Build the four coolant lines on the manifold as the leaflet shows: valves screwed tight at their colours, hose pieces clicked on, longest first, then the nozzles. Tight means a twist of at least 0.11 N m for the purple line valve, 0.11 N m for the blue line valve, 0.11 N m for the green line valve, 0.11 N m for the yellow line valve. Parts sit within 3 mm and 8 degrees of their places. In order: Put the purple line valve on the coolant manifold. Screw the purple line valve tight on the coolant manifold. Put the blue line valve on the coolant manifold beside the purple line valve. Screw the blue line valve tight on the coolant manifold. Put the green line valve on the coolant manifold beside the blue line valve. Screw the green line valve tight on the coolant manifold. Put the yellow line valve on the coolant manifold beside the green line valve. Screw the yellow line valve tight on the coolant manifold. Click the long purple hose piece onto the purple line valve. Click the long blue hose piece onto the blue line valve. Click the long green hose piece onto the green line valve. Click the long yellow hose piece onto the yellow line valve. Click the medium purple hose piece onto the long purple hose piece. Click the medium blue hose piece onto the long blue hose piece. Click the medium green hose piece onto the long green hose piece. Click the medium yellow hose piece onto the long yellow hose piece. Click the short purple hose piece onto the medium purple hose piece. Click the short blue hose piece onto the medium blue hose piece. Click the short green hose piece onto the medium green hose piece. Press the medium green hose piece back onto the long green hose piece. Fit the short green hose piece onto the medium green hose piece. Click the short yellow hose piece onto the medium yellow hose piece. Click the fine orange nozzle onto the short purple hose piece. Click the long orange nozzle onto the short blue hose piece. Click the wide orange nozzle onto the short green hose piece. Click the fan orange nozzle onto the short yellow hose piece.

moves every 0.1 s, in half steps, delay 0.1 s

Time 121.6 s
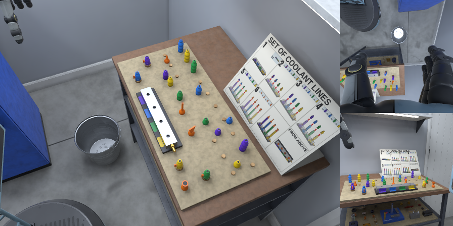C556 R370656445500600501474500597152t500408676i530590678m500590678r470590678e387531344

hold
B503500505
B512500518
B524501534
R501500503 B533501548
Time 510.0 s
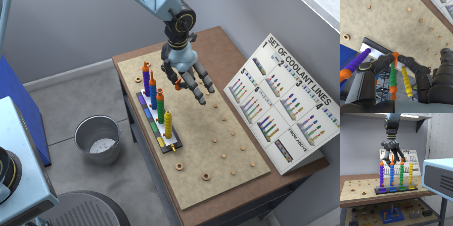C556 R506692404505600497582494443006t500483675i530615665m500513677r470617663e429540368

R476414415499430502500t500510496m500485494r500497502
R475428409499424502500t500511496i500498501m500484493r500498502
R476448411499426502500t500512495i500498501m500483492r500497502
R477470416500432500500
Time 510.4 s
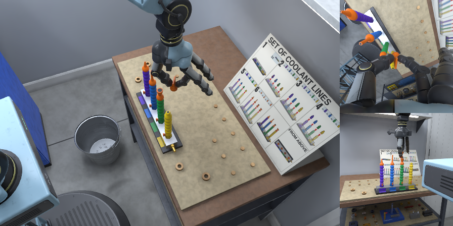C556 R501673386506600500599494491006t500483675i530611667m500512677r470612667e421526344

R482494430498442499500t500513494i500498501m500481491
R486510445497454500500t500514494i500498501m500480491r500498501
R491518468499472502500i500498501m500479490r500498501
R496520485499490502500t500515494i500498501m500477490r500498501
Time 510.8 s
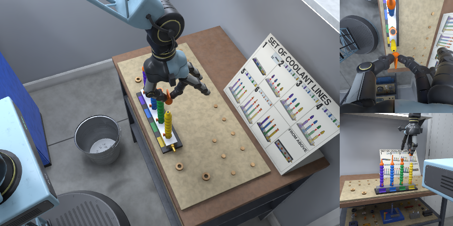C556 R496671370506600503593494537005t500483675i530608669m500512677r470609669e417521331

R499514494
Rt500517493i500498502m500476488r500498501
Rt500517492i500498502m500475487r500498501
R500498500500500500500t500518492i500497502m500474487r500497502
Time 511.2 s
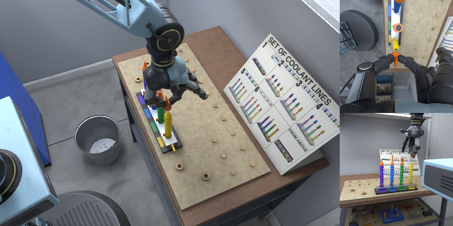C556 R496673369505600502592494539005t500483675i530607670m500512677r470607670e418522332

R500500503m500473486
R500506503500498500500t500519491i500498501m500472485r500498502
R501514506t500520490i500498501m500471484r500498501
R502528507500498500500t500521490i500498501m500470483r500497501
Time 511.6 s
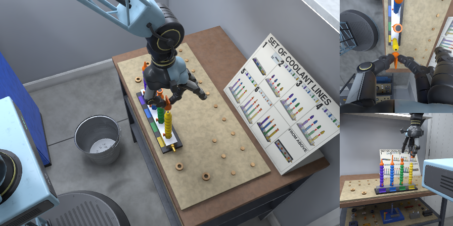C556 R496674369505600502592494540005t500483675i530604672m500512677r470604672e419522332

R502536507i500497501m500469483
R500536503t500522490i500497501m500468482r500498501
R500528500t500522489i500498501m500467481r500498501
R500522500t500523488i500498501m500466480
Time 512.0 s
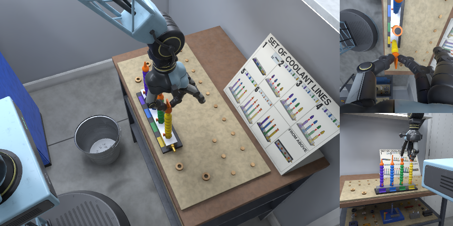C556 R496680371505600502591495541004t500484675i530601673m500512677r470601673e423524336

R502518501m500465479r500498501
R500516500
R500520497t500524488i500498501m500463478r500497501
R501522498i500497502m500462477r500497502
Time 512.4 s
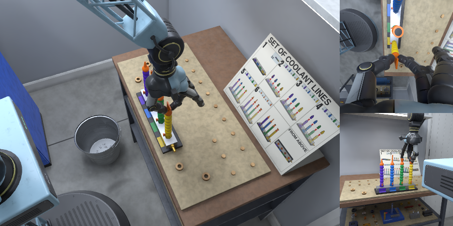C556 R496684371505600502591494541004t500485674i530599674m500512677r470599674e426525337

R500522500t500525487m500461476
hold
R500518500500500500500i500498501r500498501
R498512499502500497500
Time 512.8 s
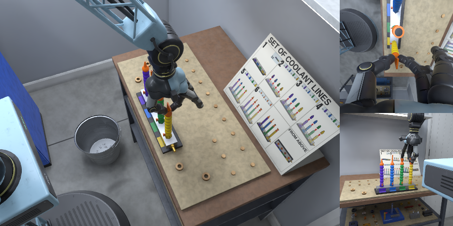C556 R496685371506600502591494541004t500485674i530596676m500513677r470597676e426526338

R497504498502500494500
R498496499
R500492500
R501492498
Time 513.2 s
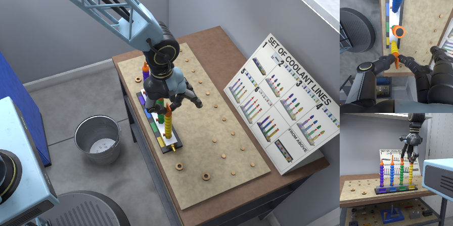C556 R496685371508600503591491541004t500485674i530595676m500512677r470595676e424525337

hold
hold
Rt500518492m500471485
Rt500505498m500491497
Rt500499500m500501500
